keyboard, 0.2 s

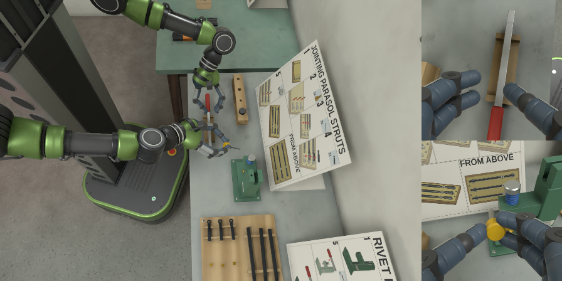R 70 767 347, 88 47 -6, -5 -2 -100, 8, tips 0 -12 144, 12 13 146, -12 13 146. L 33 851 521, 17 83 -53, -98 12 -13, 22, tips 0 20 146, 12 -19 146, -12 -19 146. Base. Camera 927, 3 91 42, 100 -4 0

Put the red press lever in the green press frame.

R> s31 k1 q1 l8 x8 L> a4 f1 s6 e2 l1 x1
